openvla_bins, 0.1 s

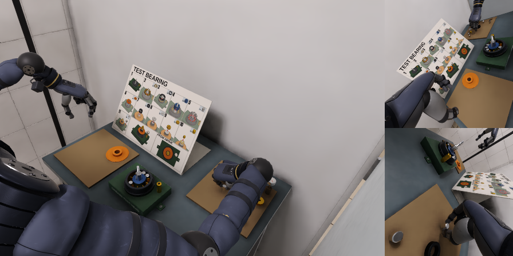R 111 203 895, 12 57 82, -86 -35 37, 3, tips 15 33 124, 16 58 126, 6 44 72, -10 40 64, -22 39 58. L -404 -51 925, -6 79 61, -94 17 -31, 47, tips 15 -16 125, 24 -78 126, 7 -78 125, -10 -40 66, -21 -39 59. Base. Camera 1568, 6 -79 -62

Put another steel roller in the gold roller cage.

125 119 120 128 128 128 1 128 128 128 128 128 128 128 128 126 128 128 127 128 128 128 128 128 128 128 128 128 125 128 128 128 128 128 128 128 128 128 128 128 128 128 128 128 128 128 128
